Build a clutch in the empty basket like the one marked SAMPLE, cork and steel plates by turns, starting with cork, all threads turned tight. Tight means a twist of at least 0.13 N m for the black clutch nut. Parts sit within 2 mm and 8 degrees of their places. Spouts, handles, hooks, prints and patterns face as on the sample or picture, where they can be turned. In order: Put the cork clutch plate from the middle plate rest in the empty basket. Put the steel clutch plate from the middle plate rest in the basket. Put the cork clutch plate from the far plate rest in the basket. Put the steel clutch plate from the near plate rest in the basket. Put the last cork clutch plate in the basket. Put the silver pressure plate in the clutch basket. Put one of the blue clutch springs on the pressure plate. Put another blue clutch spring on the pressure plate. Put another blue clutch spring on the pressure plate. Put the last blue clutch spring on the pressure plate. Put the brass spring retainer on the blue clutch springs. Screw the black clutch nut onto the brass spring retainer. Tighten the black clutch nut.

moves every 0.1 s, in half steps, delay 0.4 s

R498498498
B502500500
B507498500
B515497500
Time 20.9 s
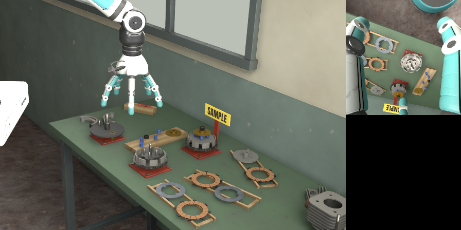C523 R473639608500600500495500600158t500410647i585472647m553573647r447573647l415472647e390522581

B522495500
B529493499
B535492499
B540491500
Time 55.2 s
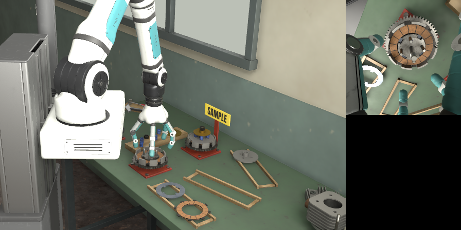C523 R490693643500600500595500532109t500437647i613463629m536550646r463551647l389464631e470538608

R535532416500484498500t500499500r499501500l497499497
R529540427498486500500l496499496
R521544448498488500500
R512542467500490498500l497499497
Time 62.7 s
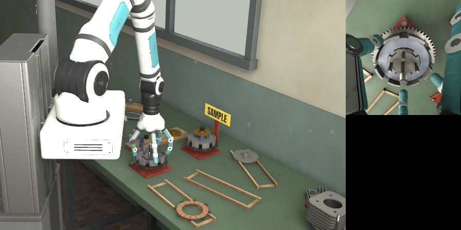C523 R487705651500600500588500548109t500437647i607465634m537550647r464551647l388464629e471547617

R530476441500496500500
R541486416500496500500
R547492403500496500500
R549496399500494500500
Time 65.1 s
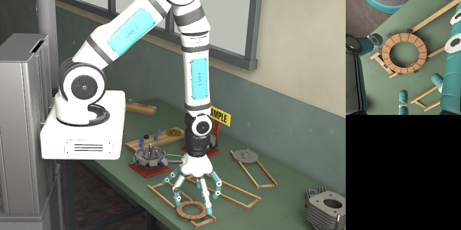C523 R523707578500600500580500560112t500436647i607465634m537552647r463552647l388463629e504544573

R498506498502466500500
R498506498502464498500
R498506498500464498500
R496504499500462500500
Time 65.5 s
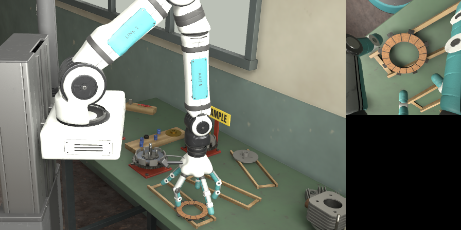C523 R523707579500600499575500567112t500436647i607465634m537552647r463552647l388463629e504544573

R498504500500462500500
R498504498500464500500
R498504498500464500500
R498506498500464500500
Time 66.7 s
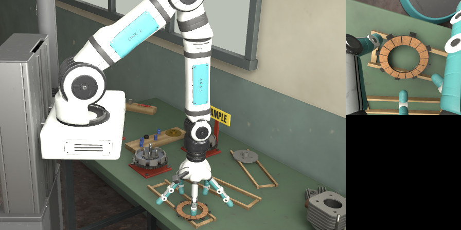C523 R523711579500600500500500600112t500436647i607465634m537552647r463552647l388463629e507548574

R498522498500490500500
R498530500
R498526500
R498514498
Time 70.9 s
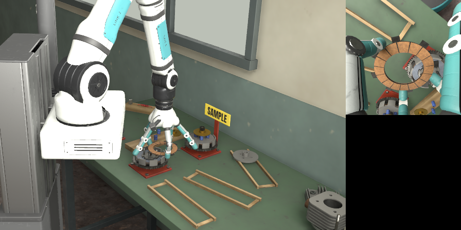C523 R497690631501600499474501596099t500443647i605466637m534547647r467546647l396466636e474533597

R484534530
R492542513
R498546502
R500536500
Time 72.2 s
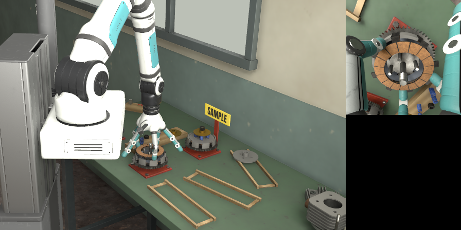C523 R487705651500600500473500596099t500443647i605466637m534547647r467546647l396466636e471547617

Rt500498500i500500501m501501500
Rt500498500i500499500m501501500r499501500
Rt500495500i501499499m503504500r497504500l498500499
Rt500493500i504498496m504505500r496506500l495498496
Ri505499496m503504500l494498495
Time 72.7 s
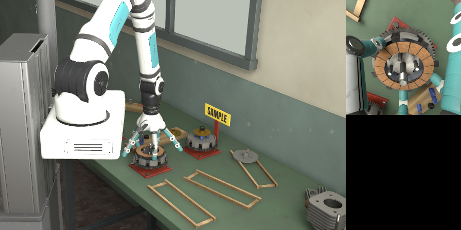C523 R487705651500600500473500596101t500442647i605467636m535548647r466547647l396466636e471547617

Rt500497500i507498494m501502499r498503499l496498496
Ri507498494l496499496
hold
Rl496499496
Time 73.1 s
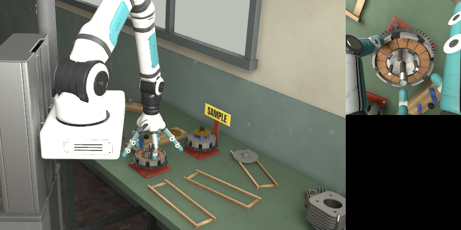C523 R487705651500600500473500596110t500437647i605466636m537551647r463550647l393465635e471547617

Rl496499496
hold
R500490498t500504500m498497500r502497500
R500478498t500507500m496494500r504494500
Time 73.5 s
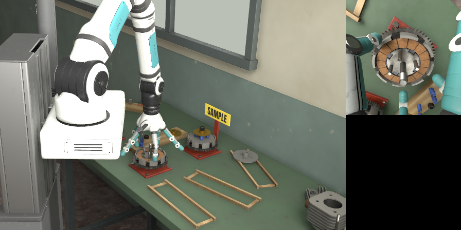C523 R487705651500600500473500596115t500434647i612464630m538553646r461553646l392465633e471547617

R501454496t500510500m494492500r506492500l496498496
R503426494500504500500t500509500m493491500r507491500
R511406491500508500500m493490500r507490500
R522400485500510500500t500507500m493490500r507490500
R535402478500514500500t500508500m493490500r507490500
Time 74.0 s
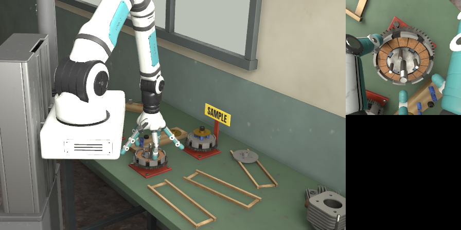C523 R487703651500600500473500596109t500438647i612464630m537551646r463551646l391465633e470545616

R548410472500516500500t500510500m493491500r507491500
R561422463498516500500t500511500m493491500r507491500
R576436459498518500500t500511500m493491500r507491500
R586456457500518500500t500511500m493490500r507490500
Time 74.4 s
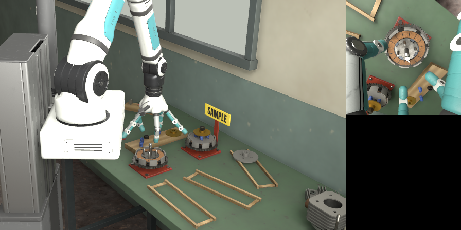C523 R490684650500600500478500597084t500448647i612464630m529540647r471540646l390464632e466533603

R594478458500518500500t500511500m494491500r506491500
R600494462498518500500t500508500m497496500r503496500
R603500471498518498500t500506500m498497500r502497500
R605498483500520498500t500502499m499498499r501498499
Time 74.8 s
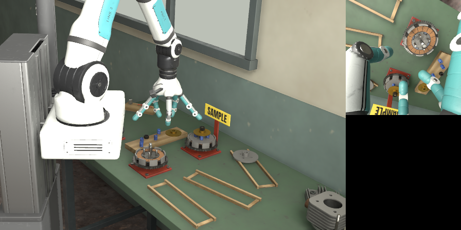C523 R503667642500600500490500600057t500461647i612464630m520529647r479529647l390464632e465526588

R605498497500520498500t500503499i498500501m498497499r502497499l499500499
R603498515498518498500i500500499m500499500r501499500l497499497
R599498533500516498500t500503499i499500501m499498499r501499499l499500499
R592498550500514498500i497501503l500500499
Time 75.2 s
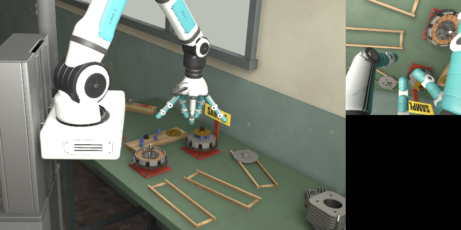C523 R525664635500600500504500600038t500472647i612464630m515521647r484521647l390464632e473528586

R585498561500510498500t500500501i501500499m500501501r499501501l496499496
R576504570r499501501l497499498
R569512575i503499497m501501501l498499498
R561528576l496499496
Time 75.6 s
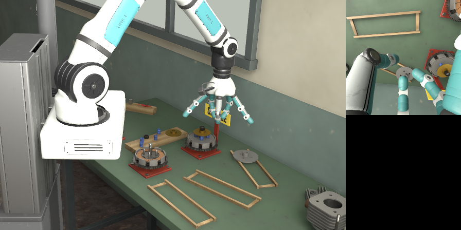C523 R548664638500600500518500598033t500475646i611464630m514519646r486519646l391464632e486536590

R551548573
R544568564502502498500
R536580553
R527588542
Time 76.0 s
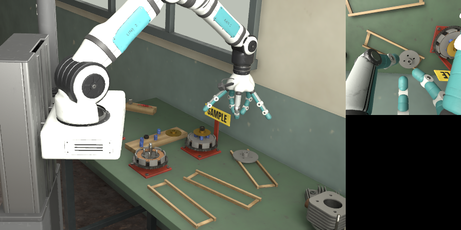C523 R566666653500600500523501597034t500475647i612464630m514520647r485520646l390464632e497550599

R518590531
R510582519
R505568509
R501548504
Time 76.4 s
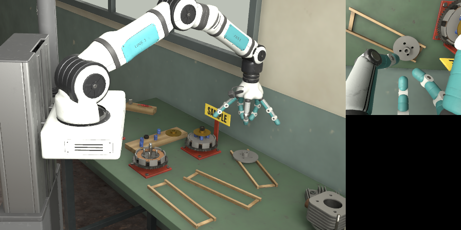C523 R576680668500600500523501597034t500475647i613463629m515520647r485520646l387463629e506571609

R500530500
R498514498
R496504498500500500500
R498498498
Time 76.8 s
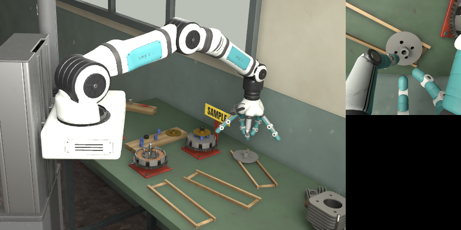C523 R579698673500600500523500597034t500475647i613463629m515520647r485520646l387463629e509590613

hold
hold
R496508498
R496520499500502500500
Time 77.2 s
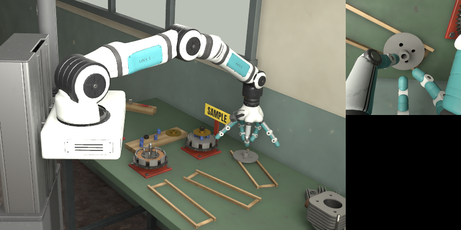C523 R579703673500600500523500597034t500475647i613463629m515520647r485520646l387463629e510593614

R496534499
R498542498
R498540498
R498530498
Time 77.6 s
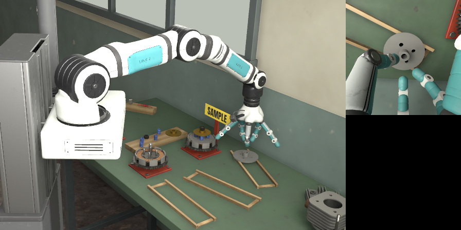C523 R580704673500600500523500597034t500475647i613463629m515520647r485520646l387463629e510594614

R498518498
R496510498
R498504498
hold
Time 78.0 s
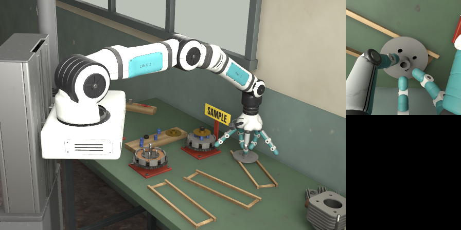C523 R579712673500600500524500597034t500475647i613463629m515520647r485520646l387463629e510602614

hold
hold
R496496498t500504500m497497500r502498500
Rt500506500m496496500r503496500
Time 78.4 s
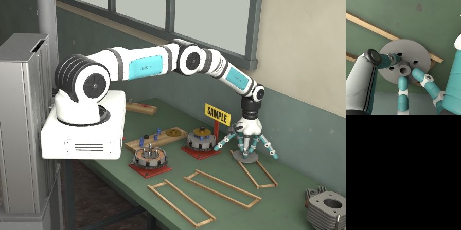C523 R579716673500600500524500597034t500475647i613463629m515520647r485520646l387463629e510605614

Rt500506500m496496500
Rt500506500m497495500r503496500
Rt500506500m497495500r503496500
Rt500500499m500499499r503496500
Rt500504498m498496498r501498499l501500501
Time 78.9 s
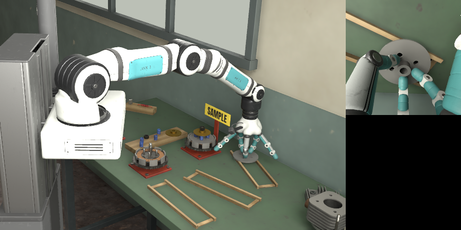C523 R579716673500600500524500597028t500479647i613463629m513518647r487518647l387463629e510605614

Rt500508496i496501503m496493496r503496497l504501504
Rt500511495i494502505m494492496r504495496l506502505
Rt500509495i494502505m495494496l506502505
R498490498t500508496i494502505r503495497l506502505
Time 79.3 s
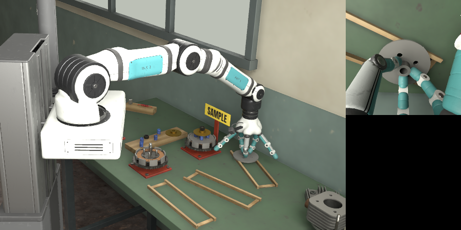C523 R579716673500600500524500597022t500482648i613463629m511516648r489515648l387463629e510605615

R498476498i494502505m496493496l506502505
R493452489t500509496i494502504r504495497l506502505
R483430474500496500500t500510495i494502504m495492495r505494496l506502504
R470424454500492500500t500511494i494502504m494491495r505493495l505502504
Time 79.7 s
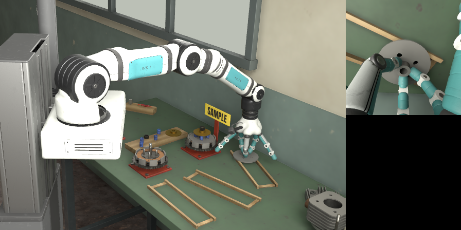C523 R579716673500600500524500597020t500483647i608465633m510515647r489515647l393465634e510605615

R455434438500492500500i493502504l504501503
R447448427500492500500i493502504r505493496l503501502
R440456420500490500500i494502504l499500499
R434462417500490502500i495502503
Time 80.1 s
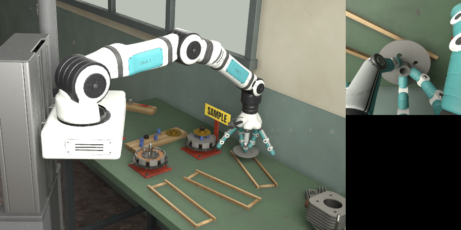C523 R578707671500600500523500597020t500483647i601467638m510515647r489515647l399467639e510593614

R428466418498488502500i496502502l501500500
R421470423498488502500
R414474433500488500500l504501502
R409476442500486500500t500510495l504502502
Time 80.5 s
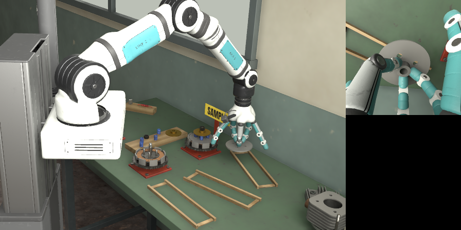C523 R567696656501600501516499599020t500483647i593470643m510515647r489515646l403468642e505567607

R401478457498486502500l504502502
R394482474498486502500l504501502
R390486494500486502500l504501502
R390490510500486502500
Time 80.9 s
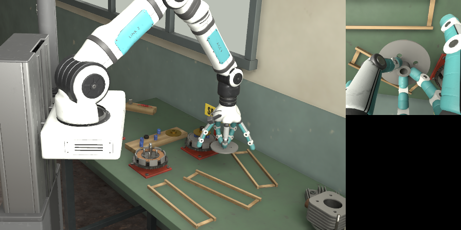C523 R551690640501600501507499600020t500483647i589471645m510515647r489515646l404469642e497549599

R392492523500488500500
R395494531500490500500
R398496539500490502500
R404500544500490502500
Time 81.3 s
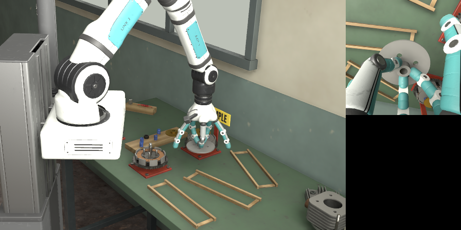C523 R528686634501600500496500600020t500483647i589471645m510515647r489515646l409470644e486539596

R412504545500492502500
R424508541502494500500
R442514531502494500500
R462518517
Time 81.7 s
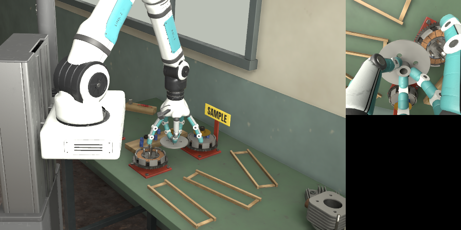C523 R505686641501600500488500599020t500483647i589471645m510515647r489515646l410471645e474535600

R483518508
R498514502
hold
hold
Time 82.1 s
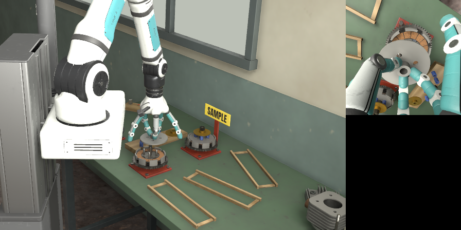C523 R488688650501600500482500598020t500483647i589471645m510515647r489515646l410471645e466536606

hold
hold
R498498498
R500500498
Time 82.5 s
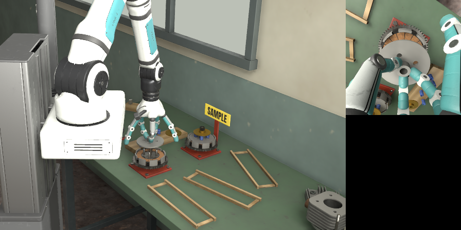C523 R486692651500600500482500598020t500483647i589471645m510515647r489515646l410471645e467538609

R501502496
R501506496
R498508498
R500506500
R500506498
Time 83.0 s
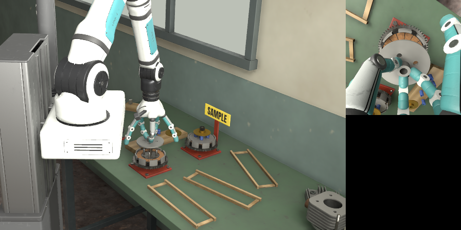C523 R486692651500600500482500598020t500483647i589471645m510515647r489515646l410471645e467538609

R499508496
R498508498
R498506500
R498506498
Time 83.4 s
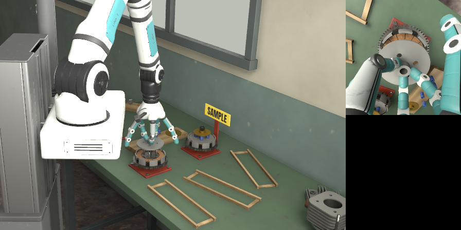C523 R487694651500600500482500598020t500483647i589471645m510515647r489515646l410471645e468539610

R498506498
R500508498
R500508498
R498506498
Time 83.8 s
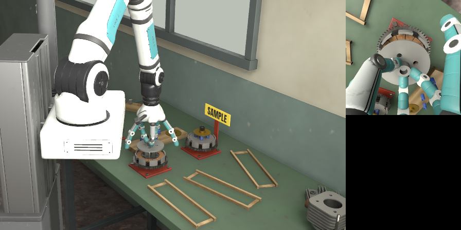C523 R487696651500600500482500598020t500483647i589471645m510515647r489515646l410471645e468541612

R498506498
R498506498
R500506498
R500506498
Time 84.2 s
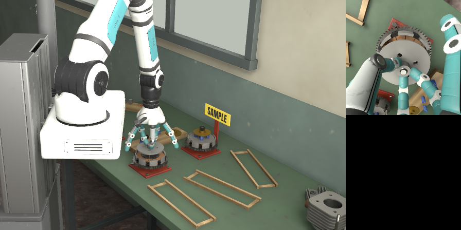C523 R487699651500600500482500598020t500483647i589471645m510515647r489515646l410471645e469542613

R500504498
hold
R498498498
hold
